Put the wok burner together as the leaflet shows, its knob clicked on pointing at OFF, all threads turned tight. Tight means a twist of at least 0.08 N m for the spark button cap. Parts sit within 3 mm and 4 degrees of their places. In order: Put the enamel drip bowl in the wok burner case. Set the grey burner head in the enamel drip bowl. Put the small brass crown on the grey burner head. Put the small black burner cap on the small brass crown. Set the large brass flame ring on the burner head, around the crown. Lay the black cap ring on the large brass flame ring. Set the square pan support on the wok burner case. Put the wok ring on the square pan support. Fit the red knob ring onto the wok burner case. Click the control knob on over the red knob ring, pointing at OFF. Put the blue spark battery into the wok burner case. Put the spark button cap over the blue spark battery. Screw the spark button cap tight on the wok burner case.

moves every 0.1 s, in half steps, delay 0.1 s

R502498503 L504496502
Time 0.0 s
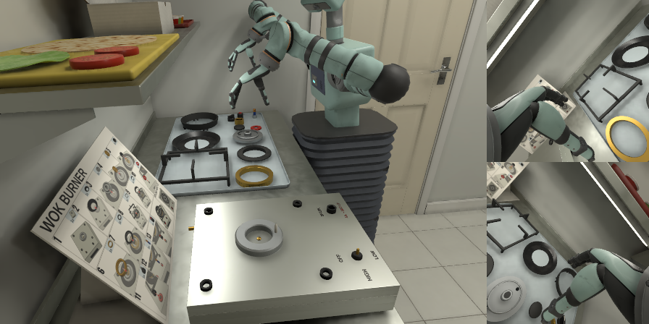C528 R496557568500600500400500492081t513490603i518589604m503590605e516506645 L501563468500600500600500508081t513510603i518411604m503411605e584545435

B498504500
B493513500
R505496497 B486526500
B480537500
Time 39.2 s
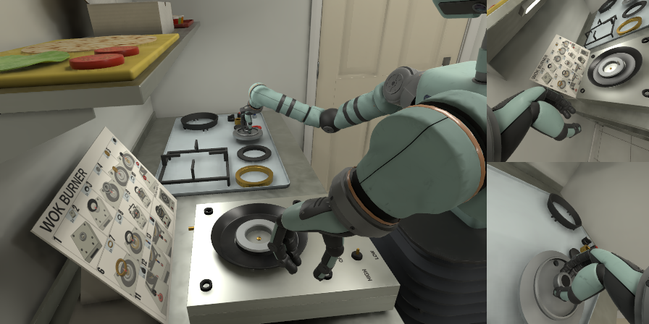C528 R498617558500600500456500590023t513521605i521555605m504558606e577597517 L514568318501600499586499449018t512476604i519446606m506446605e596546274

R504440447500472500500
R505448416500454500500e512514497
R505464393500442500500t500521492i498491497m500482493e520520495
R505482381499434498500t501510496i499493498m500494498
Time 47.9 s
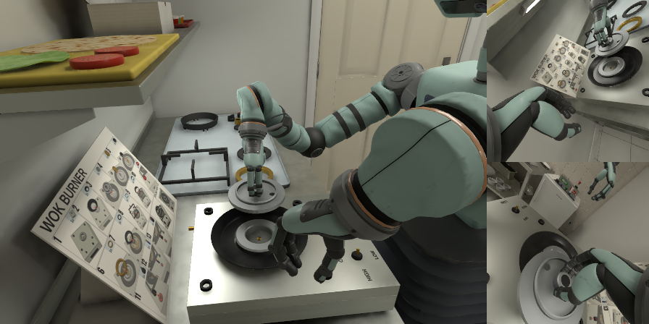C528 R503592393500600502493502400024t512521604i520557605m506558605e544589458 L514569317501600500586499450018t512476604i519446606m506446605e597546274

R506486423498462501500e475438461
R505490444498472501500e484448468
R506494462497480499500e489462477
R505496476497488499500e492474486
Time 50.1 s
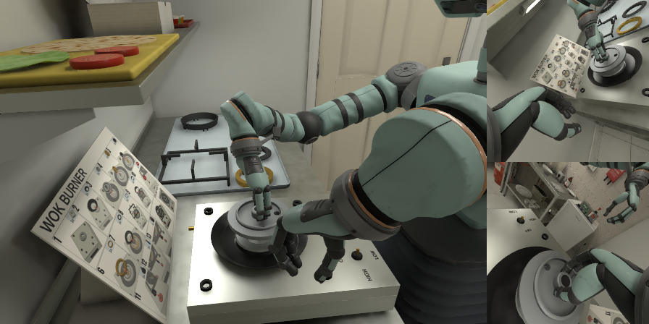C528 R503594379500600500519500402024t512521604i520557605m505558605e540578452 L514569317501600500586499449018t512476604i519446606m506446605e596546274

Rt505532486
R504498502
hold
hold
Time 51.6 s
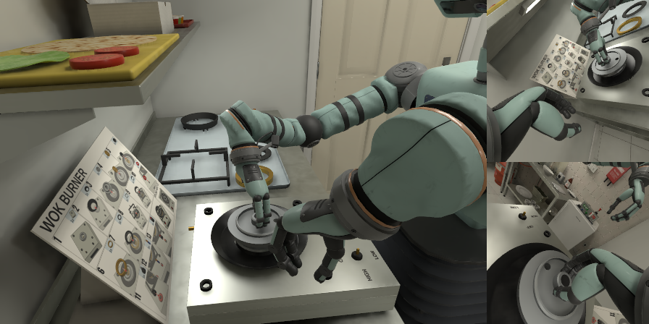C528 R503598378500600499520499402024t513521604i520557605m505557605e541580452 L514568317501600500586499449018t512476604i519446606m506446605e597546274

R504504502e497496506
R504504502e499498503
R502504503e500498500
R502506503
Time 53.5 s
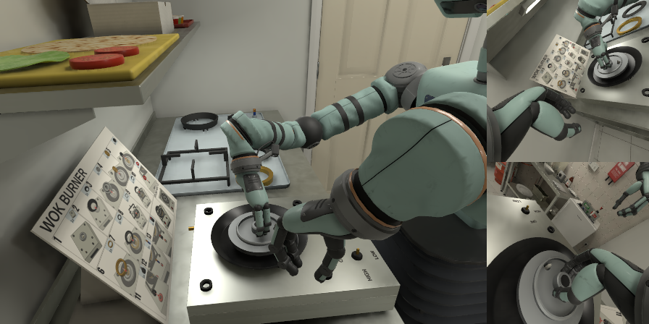C528 R503603378500600499520499402028t513518605i520558606m505559605e541582453 L514568317501600500586499449018t512476604i519446606m506446605e596546274

Rt500499500i500502500m500502500
Rt500494500i500506500m500506500
Rt500489500i500510500m500511500
Rt500486500i500514500m500515500
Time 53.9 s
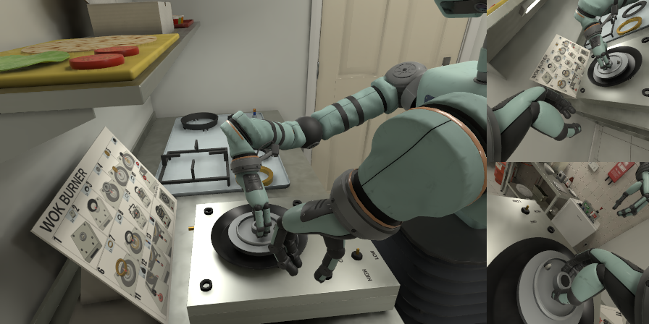C528 R503603378500600499520499402040t513513605i520565606m505566605e541582453 L514568317501600500586499449018t512476604i519446606m506446605e596546274

Ri500511500
Rm500506500
hold
hold
hold
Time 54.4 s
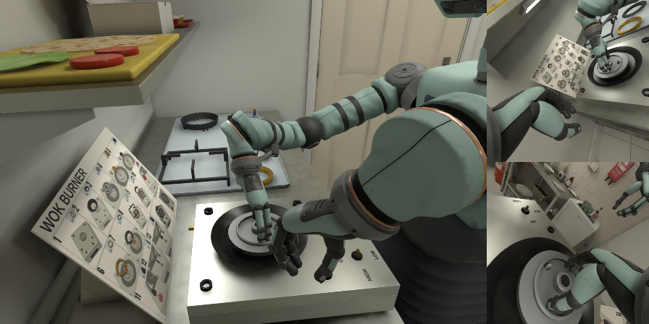C528 R503603378500600499520499402061t513502605i520576606m505576605e541582453 L514568317501600500586499449018t512476604i519446606m506446605e596546274

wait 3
R502494503
R502490503
R504484502
R503474505
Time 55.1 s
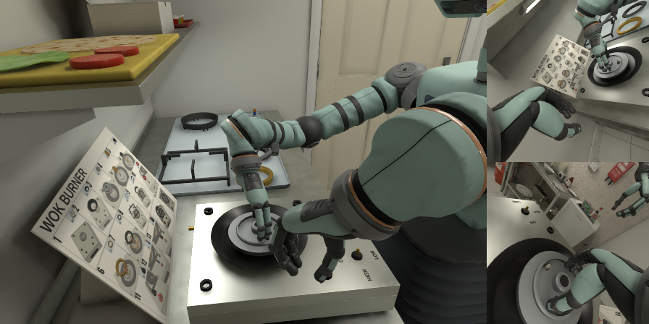C528 R503602378500600499520499402061t513502605i520576606m505576605e541581453 L514568317501600500586499449018t512476604i519446606m506446605e596546274

R503460512500502500500
R503454529500508500500
R501464562500520500500
R500480592500530500500
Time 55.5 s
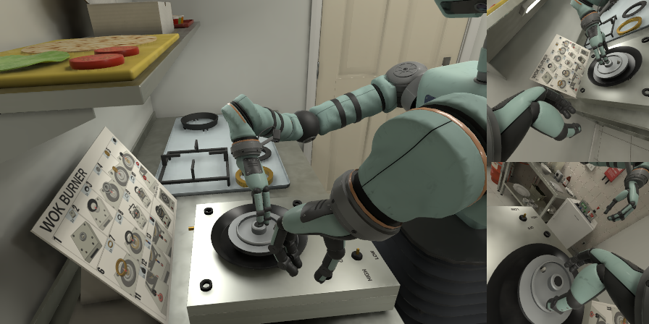C528 R503594385500600499512499401061t513502605i520576606m505576605e539579461 L514569317501600500586499449018t512476604i519446606m506446605e596546274

R501496613500536500500
R500506623500540500500
R501510625499542498500
R500510623499542498500e544522599
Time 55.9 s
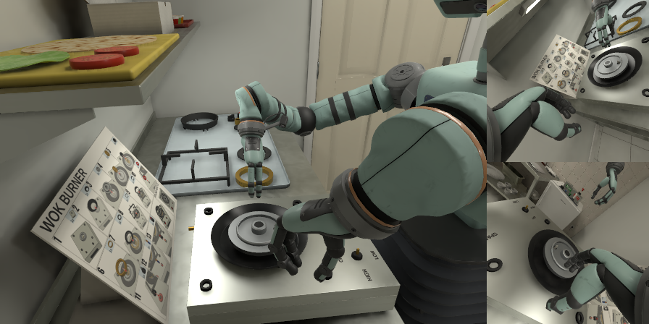C528 R502595411499600499482498402061t513502605i520576606m505576605e545584485 L514568317501600500586499449018t512476604i519446606m506446605e596546274

R500510623502540499500e551518591
R501512625502540499500e554512589
R501512625500540500500e558506584
R498510624502542499500e560502576
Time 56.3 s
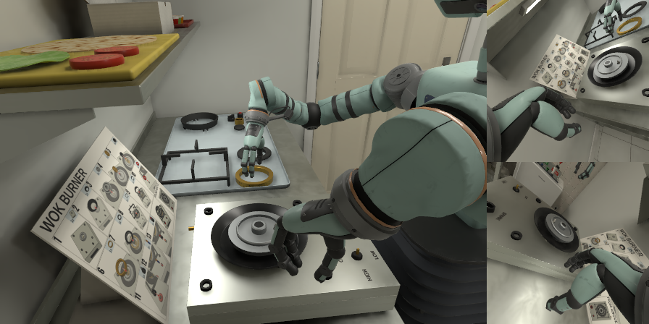C528 R502597438498600499453498412061t513502605i520576606m505576605e557587506 L514569317501600500586499449018t512476604i519446606m506446605e596546274

R500508623501542497500e563498568
R500510623499540498500e566498561
R500510623500540500500e564496555
R500512623502542499500e562494547
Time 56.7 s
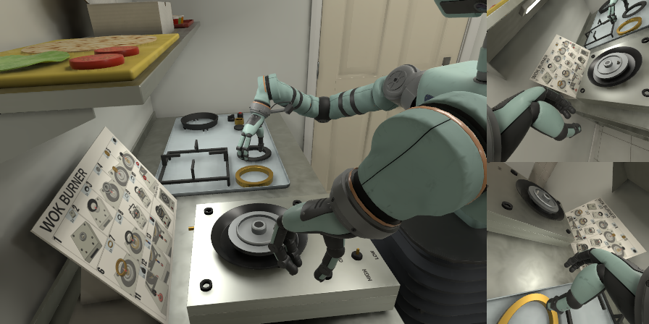C528 R501600465499600498428498431061t513502605i520576606m505576605e572587520 L514568317501600500586499449018t512476604i519446606m506446605e596546274

R499512621502542499500e557494539
R499510621502540499500e553494532
R500510623502540499500e550496526
R500510623503542501500e544496521
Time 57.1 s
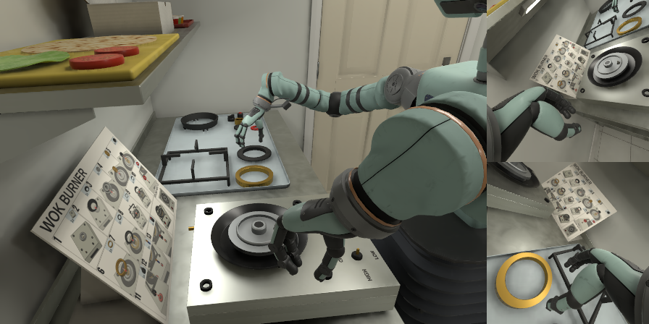C528 R501603492499600499410499456061t513502605i520576606m505576605e585585528 L514568317501600500586499449018t512476604i519446606m506446605e596546274

R500510623502542499500e538496517
R500510620500542500500e530496512
R499512621502542499500e524498509
R500512623502542499500e513496506
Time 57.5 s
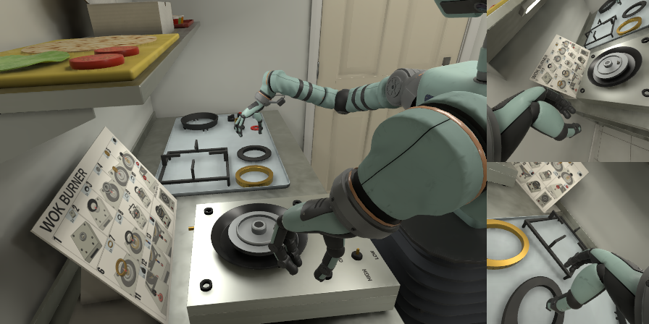C528 R500605519499600499401499487061t513502605i520576606m505576605e593584531 L514568317501600500586499449018t512476604i519446606m506446605e596546274

R500512623502542499500e507496505
R499510621503542501500e499494503
R500510620503542501500e491494501
R500510620502542499500
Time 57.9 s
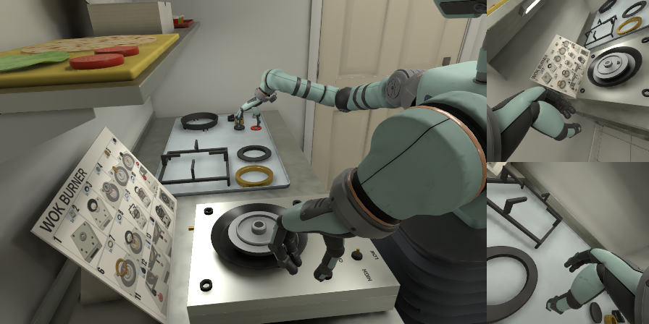C528 R500608546499600499402499518061t513502605i520576606m505576605e593583532 L514568317501600500586499449018t512476604i519446606m506446605e596546274

R499510621500542500500
R499510618501540502500
R501510606503536501500
R502510587502530499500
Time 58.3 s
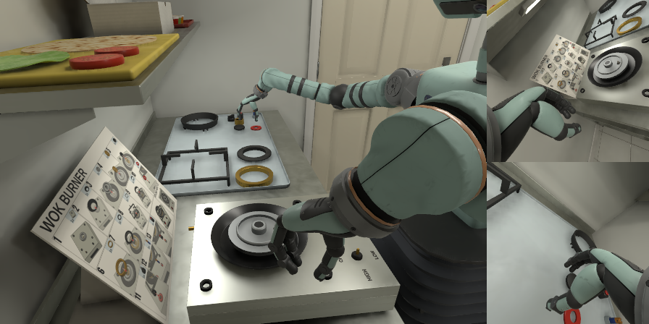C528 R499610572499600499411500546061t513502605i520576606m505576605e586579531 L514568317501600500586499449018t512476604i519446606m506446605e596546274

R500506564502524499500
R501502541503516498500
R502500520503508501500
hold
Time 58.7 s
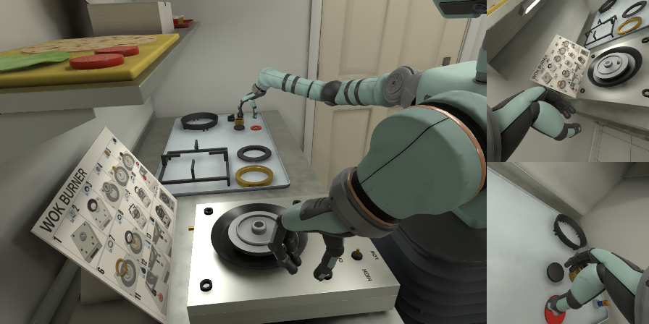C528 R499612582499600499418500557061t513502605i520576606m505576605e580575530 L514568317501600500586499449018t512476604i519446606m506446605e596546274

hold
hold
hold
hold
R500496496
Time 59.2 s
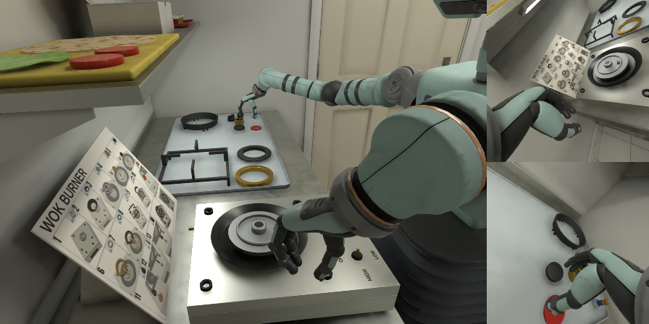C528 R499612582499600500418500557061t513502605i520576606m505576605e580576530 L514568317501600499586499449018t512476604i519446606m506446605e596546274

R500498493
hold
hold
hold
B502493500
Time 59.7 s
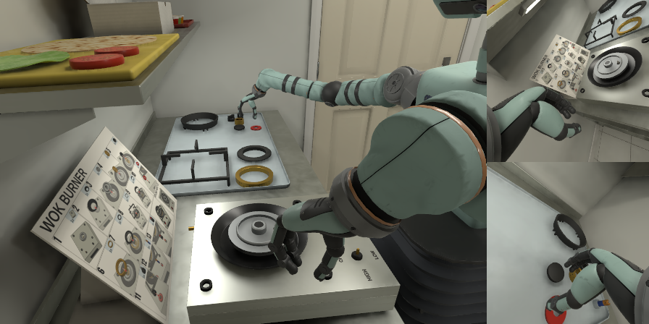C528 R499612581499600500418499557061t513502605i520576606m505576605e580576530 L514568317501600500586499449018t512476604i519446606m506446605e596546274

B506480500
B510465500
B512455500
B513451500
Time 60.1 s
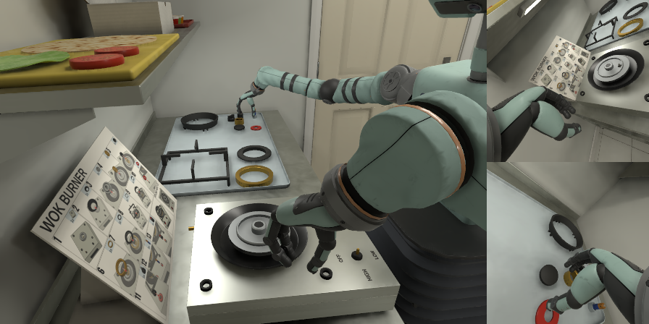C528 R495611590499600500418499557061t513502605i520576606m505576605e575576543 L511569326501600500586499449018t512476604i519446606m506446605e591547288

B513455500
B510465500
R506482487 B505480500
hold
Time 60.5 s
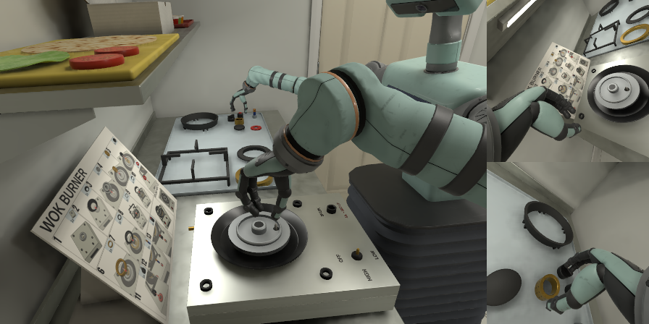C528 R488614611499600499418500557061t513502605i520576606m505576605e570576558 L503568348501600499586498450018t512476604i519446606m506446605e586546303

hold
R507490492502500499500
hold
hold
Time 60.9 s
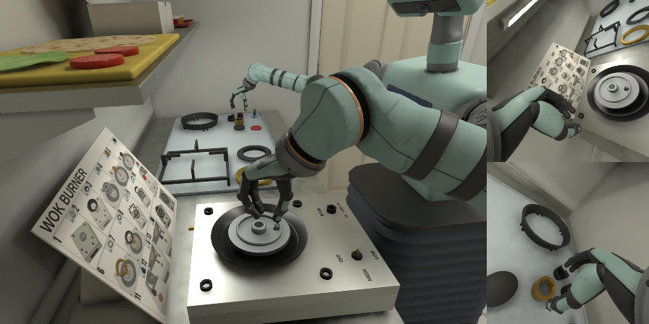C528 R489611608500600501418499557061t513502605i520576606m505576605e570576558 L505568344501600500586499450018t512476604i519446606m506446605e586546303

hold
hold
hold
hold
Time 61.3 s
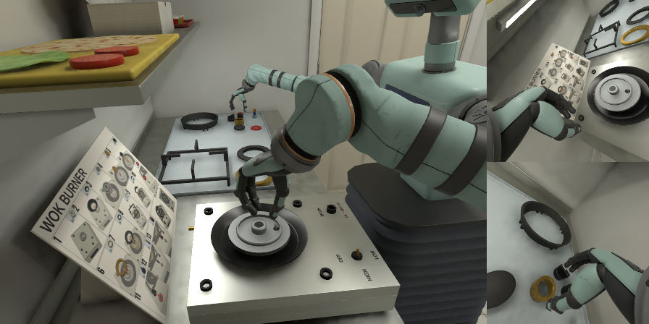C528 R488612610500600500418500557061t513502605i520576606m505576605e570576558 L504568346501600499586499449018t512476604i519446606m506446605e586546303

hold
hold
hold
hold
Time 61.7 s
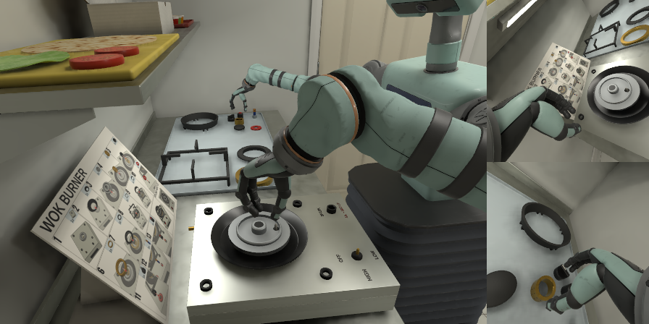C528 R488612610500600500418500557061t513502605i520576606m505576605e570576558 L504568346501600500586499450018t512476604i519446606m506446605e586546303

R502508496
R501520495
R501532495
R501542497
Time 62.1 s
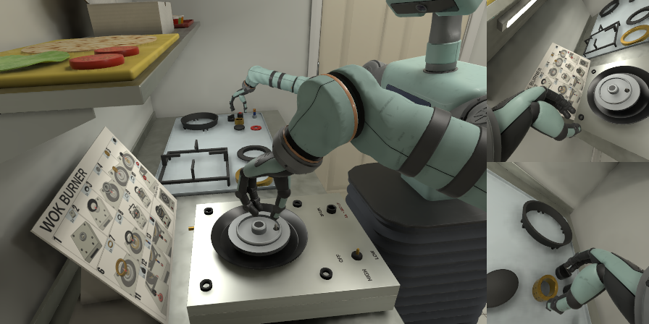C528 R488615609500600500418500557061t513502605i520576606m505576605e570578557 L504568346501600500586499450018t512476604i519446606m506446605e586546303

R502540499
R501534497
R502524496
R503514498
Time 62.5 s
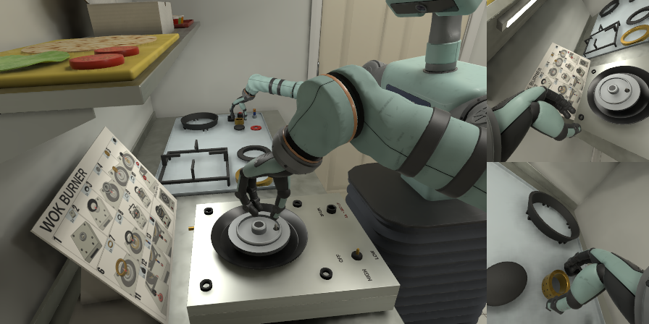C528 R488625609500600500418500557061t513502605i520576606m505576605e569581556 L504568346501600500586499449018t512476604i519446606m506446605e586546303

hold
R502500499
hold
hold
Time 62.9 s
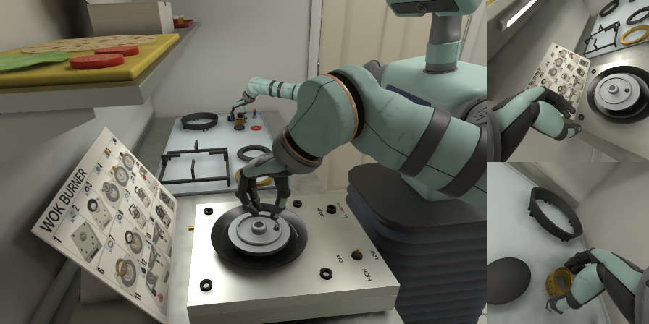C528 R488627609500600500418500557061t513502605i520576606m505576605e568581555 L504568346501600500586499450018t512476604i519446606m506446605e586546303

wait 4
Rt500502500i500499500m500497500
Rt500504500i500497500m500495500
Rt500504500
Rt499504500i500497500m500495500
Rt499504500i500497500m500495500
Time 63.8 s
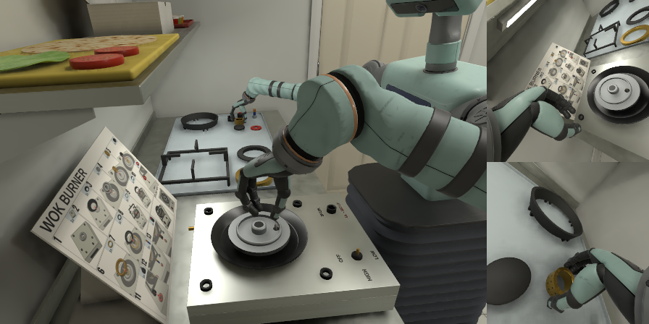C528 R488626609500600500418500557054t513506605i520573606m505572605e568581555 L504568346501600500586499450018t512476604i519446606m506446605e586546303

Rt500504500i500497500m500495500
Rt500504500i500496500m500495500
Rt500504500i500496500m500495500
Rt500504500i500496500m500495500
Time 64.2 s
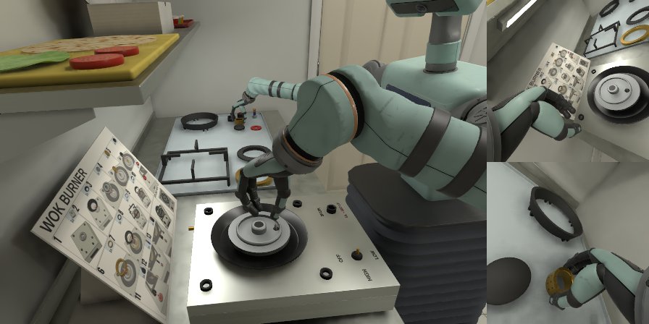C528 R488626609500600500418500557044t513510605i520568606m505565606e568581555 L504568346501600500586499450018t512476604i519446606m506446605e586546303

Rt500499500i500495500m500500499
Ri500494500
Ri500494500
Rt500505500i500498500m500497500
Rt501511499i499497499m500495500
